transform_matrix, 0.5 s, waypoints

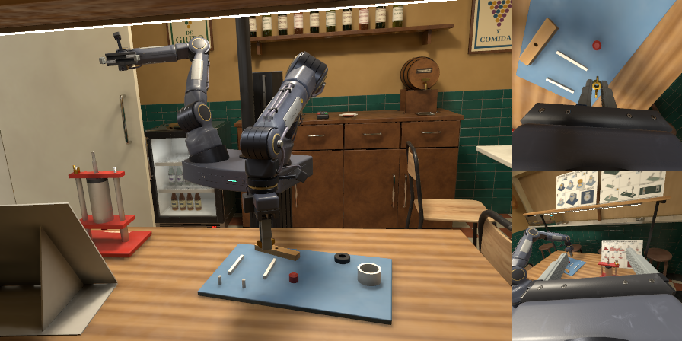R 272 -354 559, 70 71 -7, 71 -71 -3, 110. L 560 442 121, 0 0 -100, 74 67 0, 16. Base. Camera 1225 879 491, -80 -55 -25, -55 83 -5
right matrix: 0.069 0.708 0.703 0.272 0.029 -0.705 0.708 -0.354 0.997 -0.029 -0.069 0.559; gripper: 0.110
left matrix: -0.670 0.743 0.002 0.560 0.743 0.670 0.002 0.442 0.000 0.003 -1.000 0.121; gripper: 0.016
base: 0.000 0.000 0.000

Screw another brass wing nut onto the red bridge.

right matrix: 0.069 0.708 0.703 0.272 0.030 -0.705 0.708 -0.354 0.997 -0.028 -0.070 0.559
left matrix: -0.970 0.244 -0.002 0.557 0.244 0.970 0.003 0.325 0.003 0.003 -1.000 0.166; gripper: 0.000
